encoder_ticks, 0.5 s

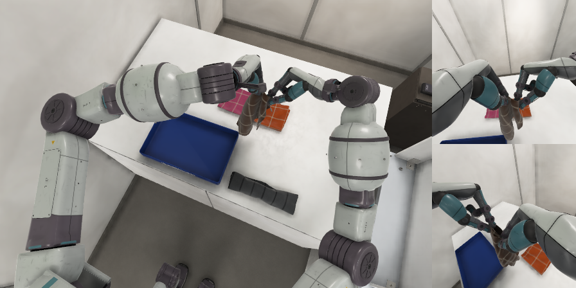R joints 103 26 -45 68 102 -80 15, 857 -30 1148, -47 56 -68, 79 61 -4, 0, tips 22 47 154, 27 64 155, 9 56 78. L joints 123 34 -74 100 57 -80 87, 850 18 1188, 19 -35 -92, -95 -29 -9, 0, tips 18 -47 153, 26 -61 154, 9 -56 78. Torso joints 405. Base. Camera 404 -83 1847, 30 20 -93, 45 -89 -4
3221,2345,1541,2821,3207,1132,2219,0,22,47,154,27,64,155,9,56,78,3449,2439,1205,3180,2696,1136,3043,0,18,-47,153,26,-61,154,9,-56,78,405,0,0,2048

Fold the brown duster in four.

3230,2357,1554,2824,3187,1153,2191,0,23,62,149,28,50,150,9,56,79,3439,2434,1204,3213,2653,1107,3135,0,22,-60,149,27,-50,149,9,-56,78,405,0,0,2048
